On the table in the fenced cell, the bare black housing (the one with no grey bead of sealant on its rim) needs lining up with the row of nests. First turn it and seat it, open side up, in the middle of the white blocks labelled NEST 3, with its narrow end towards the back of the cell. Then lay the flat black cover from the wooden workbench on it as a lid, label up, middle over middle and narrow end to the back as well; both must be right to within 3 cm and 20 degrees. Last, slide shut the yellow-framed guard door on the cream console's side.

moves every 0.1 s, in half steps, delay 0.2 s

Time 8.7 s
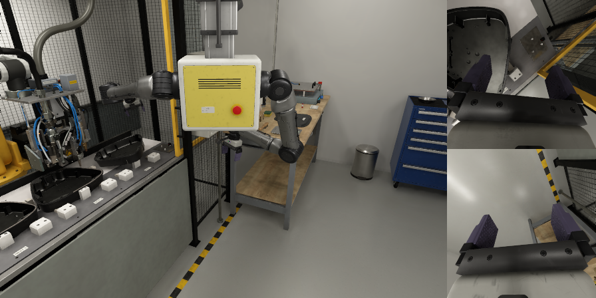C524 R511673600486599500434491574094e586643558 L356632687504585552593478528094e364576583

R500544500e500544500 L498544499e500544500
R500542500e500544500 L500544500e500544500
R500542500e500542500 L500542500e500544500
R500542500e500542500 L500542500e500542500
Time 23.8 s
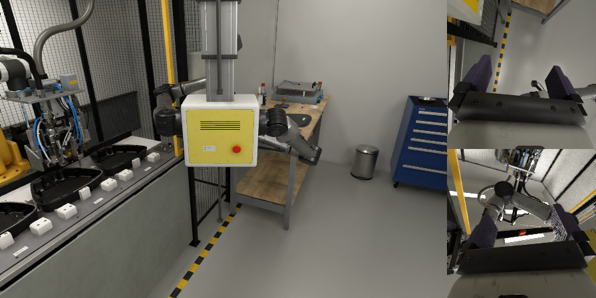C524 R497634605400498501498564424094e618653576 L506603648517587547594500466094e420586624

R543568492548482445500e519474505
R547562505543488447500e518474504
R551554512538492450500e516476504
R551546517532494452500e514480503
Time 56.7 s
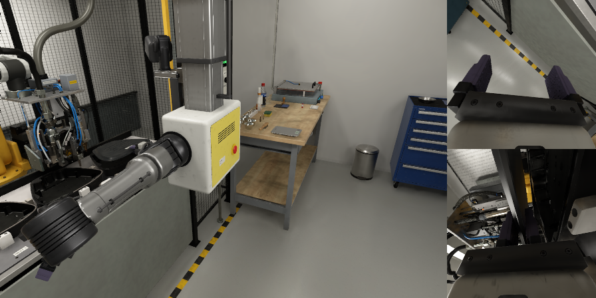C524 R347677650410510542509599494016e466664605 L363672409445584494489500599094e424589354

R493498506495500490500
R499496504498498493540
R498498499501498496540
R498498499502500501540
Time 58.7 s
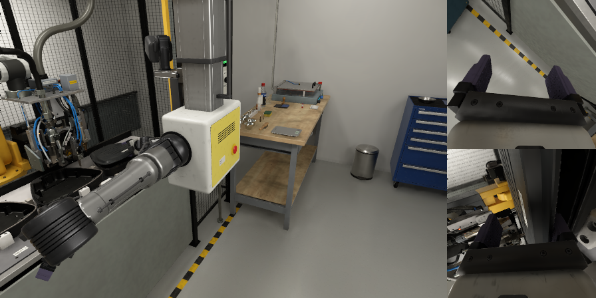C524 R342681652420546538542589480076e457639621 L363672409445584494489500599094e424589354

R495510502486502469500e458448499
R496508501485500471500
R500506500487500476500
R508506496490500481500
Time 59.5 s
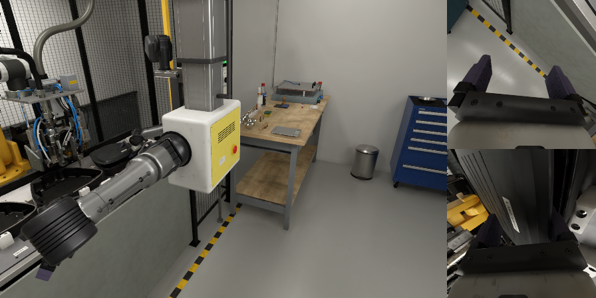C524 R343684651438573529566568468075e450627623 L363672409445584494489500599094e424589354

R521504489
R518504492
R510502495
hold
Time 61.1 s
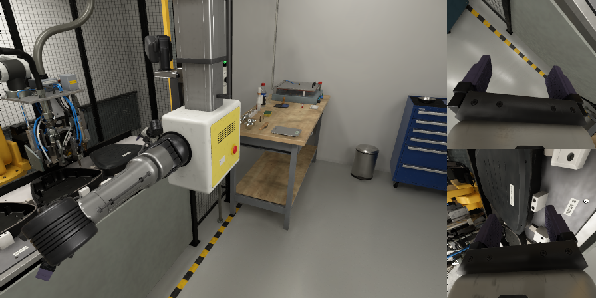C524 R378665647438570536574567498075e485615641 L363672409446584494489500599094e424589354

R581460513530478488500
R581456517529478489470
R580454521528478487500
R578454524528478487500
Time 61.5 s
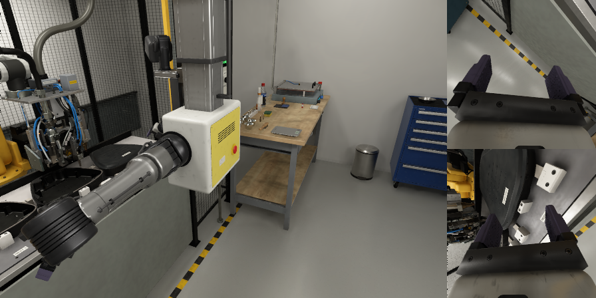C524 R395657650438567541578558525075e503608643 L363672409445584494489500599094e424589354

R576452530529478485500
R576452532529478485500
R574448536529478485500
R573446540529480485500
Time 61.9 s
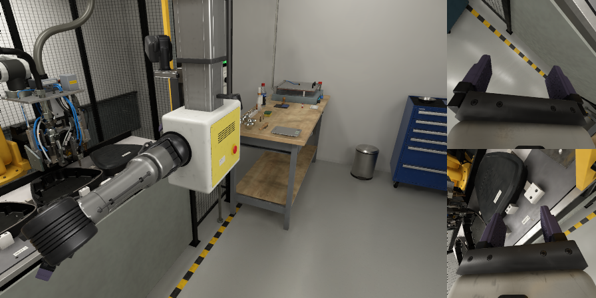C524 R412646656438564545577541549051e520600642 L363672409445584494489500599094e424589354

R572444541529480485500
R571444543530480483500
R573444544530480483500
R570446543527482484500
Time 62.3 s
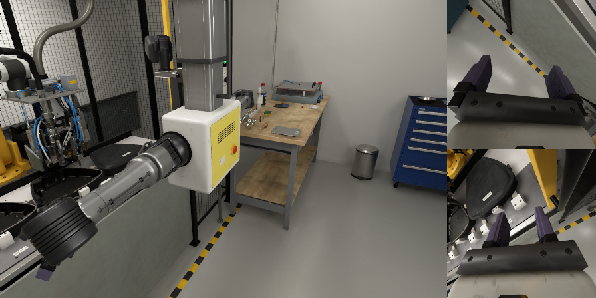C524 R427635664438561549572520567045e537594637 L363672409445584494489500599094e424589354

R555456535522484487500
R538470525516488491500
R520484514508494495500e519500490
hold
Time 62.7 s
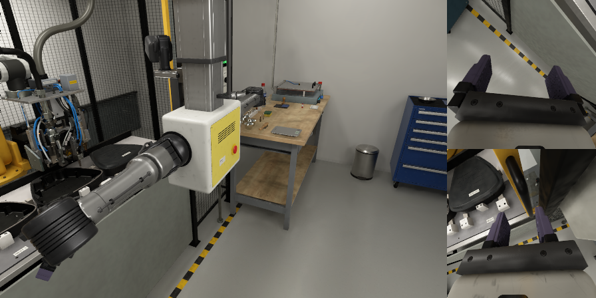C524 R439625672438559551564502576045e548590631 L363672409445584494489500599094e424589354

L500500500
R498500499
R497502501
R485514512
R471526521500498500500
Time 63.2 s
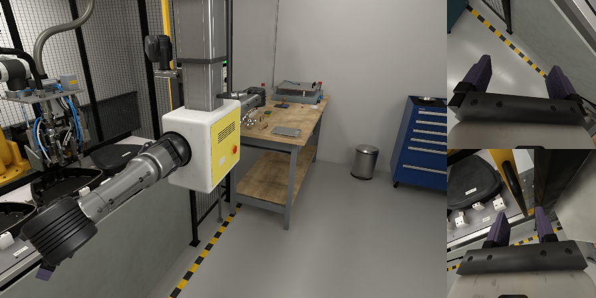C524 R440625672438559552564500577045e548591631 L363672409445584494489500599094e424589354

R461534530500496500500
R460538534500496500500
R464536529502496501500
R470528523
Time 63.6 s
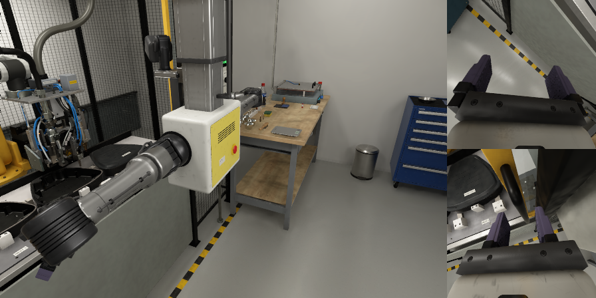C524 R434630677437559550563500578045e541593635 L363672409445584494489500599094e424589354

R484516513
hold
R500500500
R500498500500500500460
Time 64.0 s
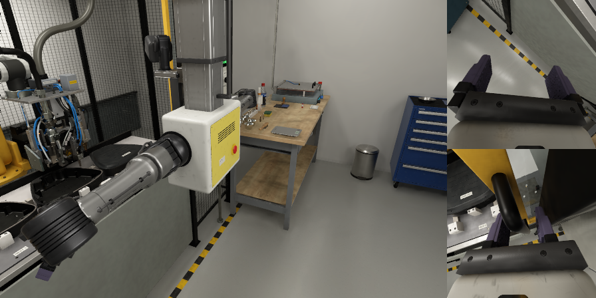C524 R429635681436558550561500579045e536595637 L363672409445584494489500599094e424589354

R500498500500500500460
R500500500500500500460
hold
hold
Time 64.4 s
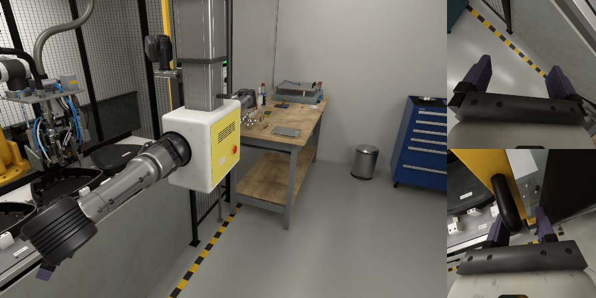C524 R429635681436558550561500579045e536595637 L363672409445584494489500599094e424589354

R500500500500500500464
hold
hold
hold
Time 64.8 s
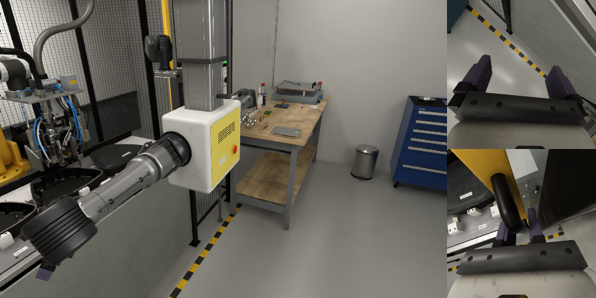C524 R429635681436558550561500579016e536595637 L363672409445584494489500599094e424589354

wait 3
R489500477500498500500
R476500449500494500500
R458500412500488500500
R449500390498486499500
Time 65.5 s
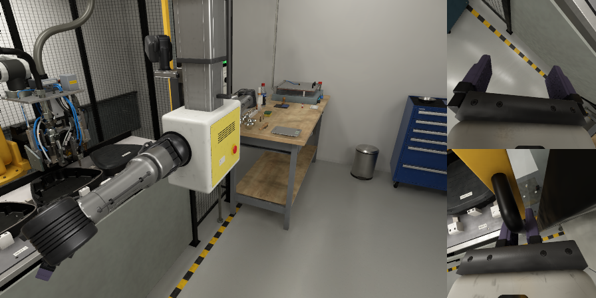C524 R428635680436558550561500579016e536595637 L363673410446584494489499599094e424589354

R443500381498484499500
R444500386498484499500
R446500391500484500500
R446498391500484500500
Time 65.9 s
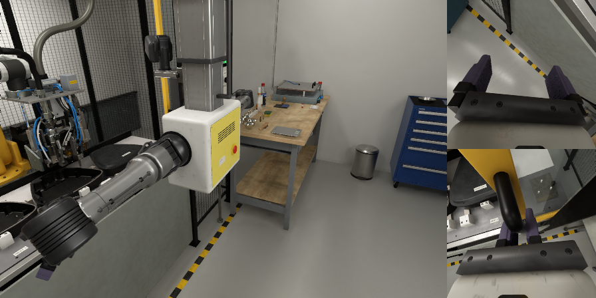C524 R417635657432559544554500584016e529597639 L363672410446584494489500599094e424589354

R445498388500484500500
R444498386500484500500e428512516
R444498386500482500500e423516512
R445498388500482500500e417516510
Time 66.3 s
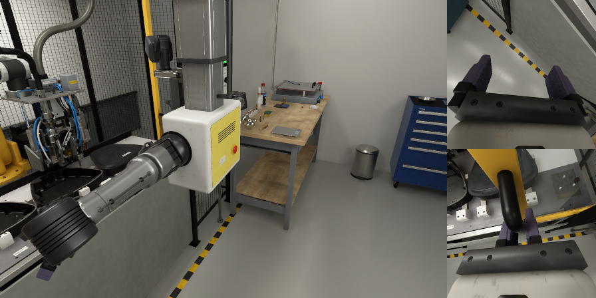C524 R408635638429559539548500588016e517600642 L363672410446584494489500599094e424589354

R445498388500482500500
R443498388500482500500
R443498388500480500500
R443498388500478500500
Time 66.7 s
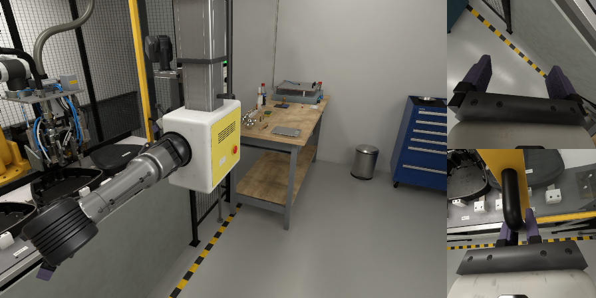C524 R398635617426559532539500592016e500604644 L363673410446584494489500599094e424589354

R443500389500478500500
R444500390500478500500
R444500390500478500500
R445500388500478500500
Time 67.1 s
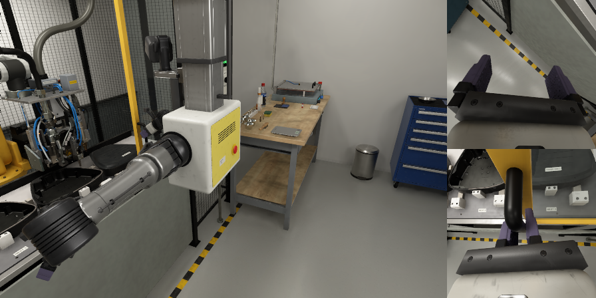C524 R386635592422559521526500597016e479608641 L363673410446584494489500599094e424589354

R445500388500478500500
R445500388500478500500
R445500388500478500500
R446500391500478500500
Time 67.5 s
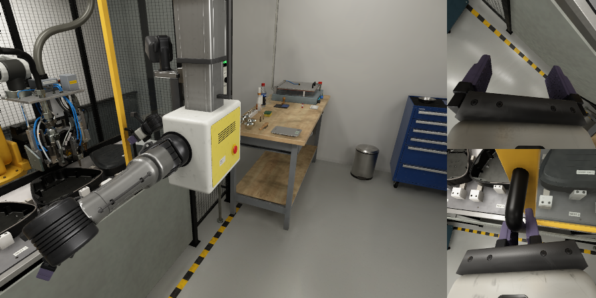C524 R376635571420559510513500599016e459612633 L363673410446584494489500599094e424589354

R448500392500478500500
R451500397500478500500
R461500415500482500500
R471500438500486500500
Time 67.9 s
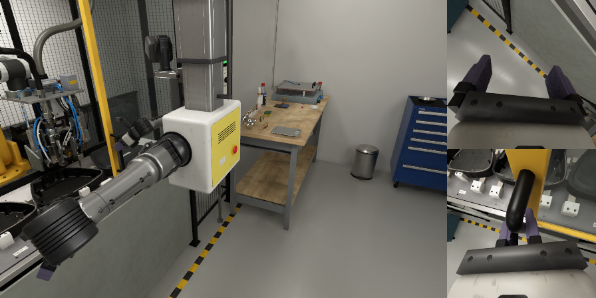C524 R367635552419559500501500600016e441613621 L363672410446584494489500599094e424589354

R486500467
hold
hold
hold
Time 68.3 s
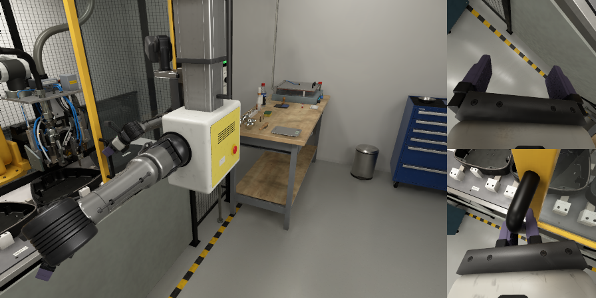C524 R361635540420559495493500600016e435613616 L363672409445584494489500599094e424589354

R502500501
R501500498
R498500493
R495500490
R496500488
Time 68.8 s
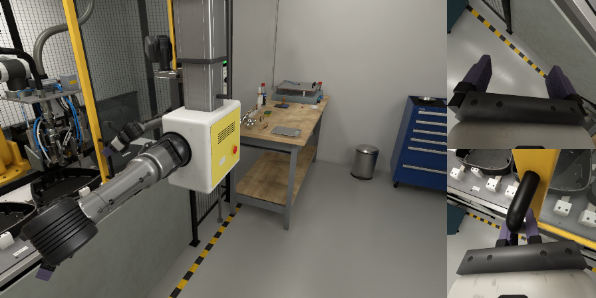C524 R361635540420559495493500600016e435613616 L363672410445584494489500599094e424589354

R497500490
R496500488
R493500485
R492500480
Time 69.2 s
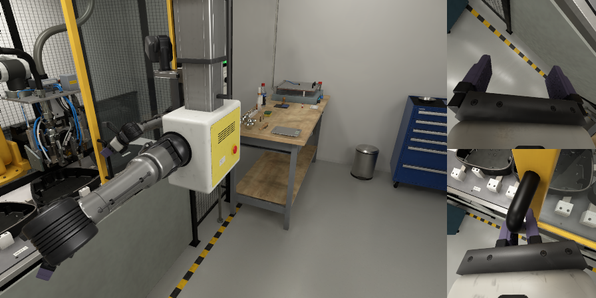C524 R361635539420559495493500600016e433613614 L363673410446584494489500599094e424589354

R498500495500500500500
hold
hold
R498500493500498500500
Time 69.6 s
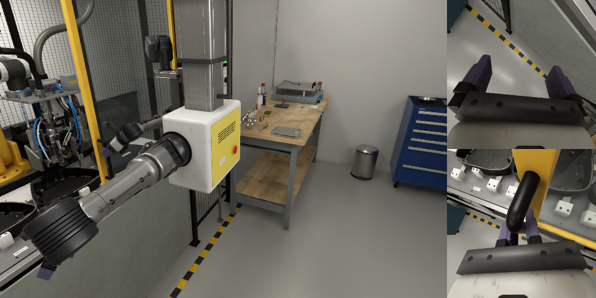C524 R361635539420559495494500600016e434613614 L363672410445584494489500599094e424589354

hold
hold
R499500497500500500500
hold
hold
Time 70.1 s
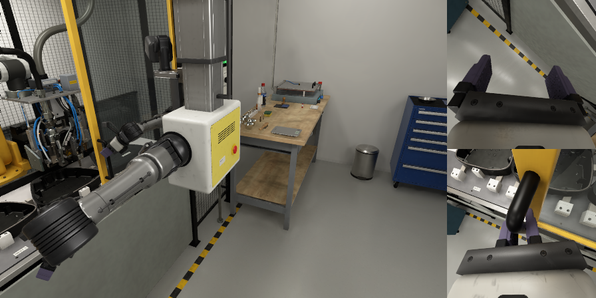C524 R361635539420559495494500600016e434613614 L363672410446584494489500599094e424589354

hold
R500500500
hold
hold
hold
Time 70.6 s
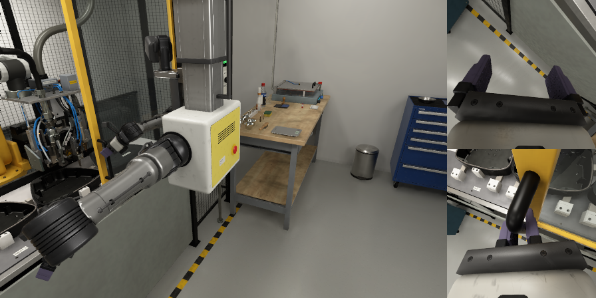C524 R361635539420559495494500600016e434613615 L363672409445584494489500599094e424589354

hold
R500500500500500500531
hold
hold
hold
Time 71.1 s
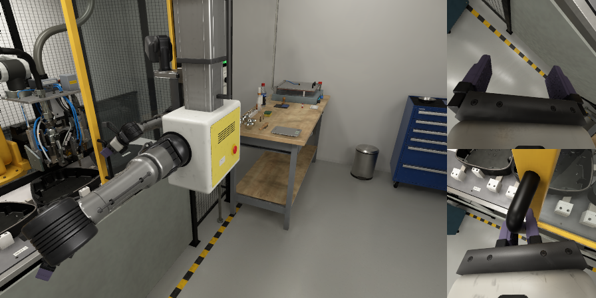C524 R361635539420559495494500600025e434613615 L363672409445584494489500599094e424589354

hold
hold
hold
hold
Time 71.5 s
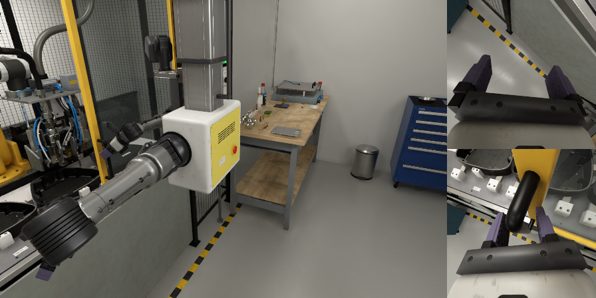C524 R361635539420559495494500600047e434613615 L363672409445584494489500599094e424589354

R509500499
R530498498500498500500
R548504498501496496500
R556518499503494486500
R553530496502492477500
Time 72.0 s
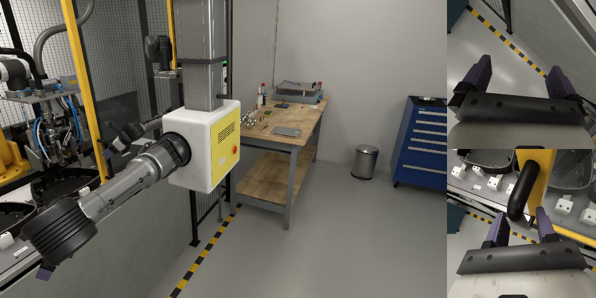C524 R366635539420560494492500600047e435613616 L363672409446584494489500599094e424589354

R543536492503488475500
R532536493503490475500
R523530496503492480500
R514518497503494486500
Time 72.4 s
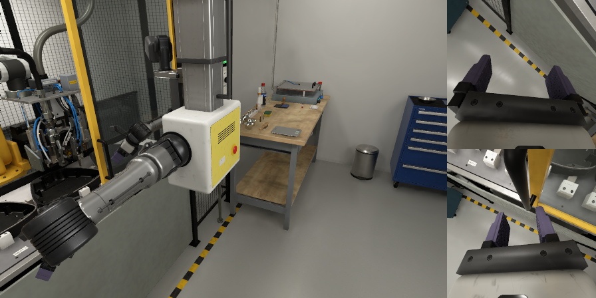C524 R376642537432572490485500599047e437613618 L363672409446584494489500599094e424589354

R505508498
hold
hold
hold
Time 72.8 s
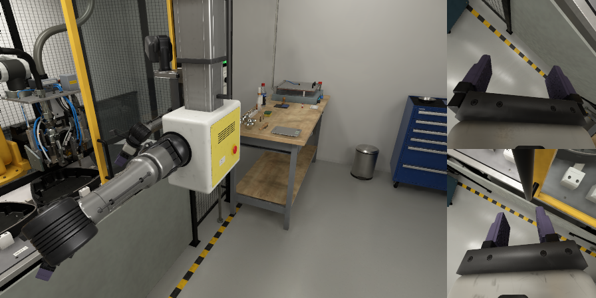C524 R377645537437577489483500598047e437613618 L363672409445584494489500599094e424589354

hold
hold
hold
hold
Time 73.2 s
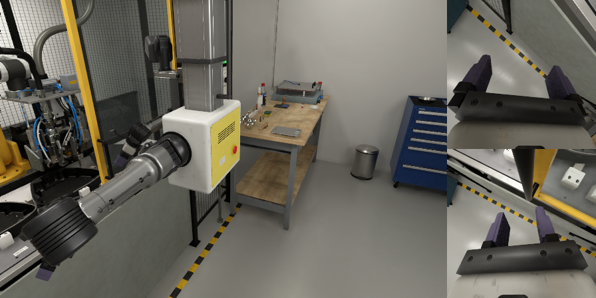C524 R377645537437577489483500598047e437613618 L363672409445584494489500599094e424589354

hold
hold
hold
hold
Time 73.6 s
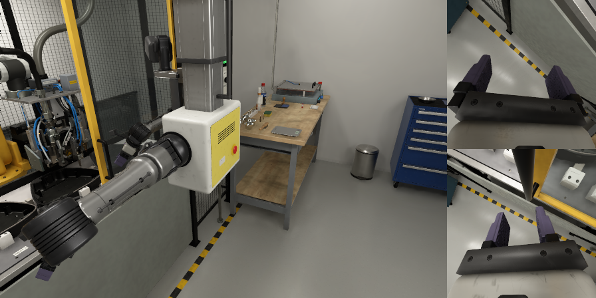C524 R377645537437577489483500598047e437613618 L363672409445584494489500599094e424589354

done
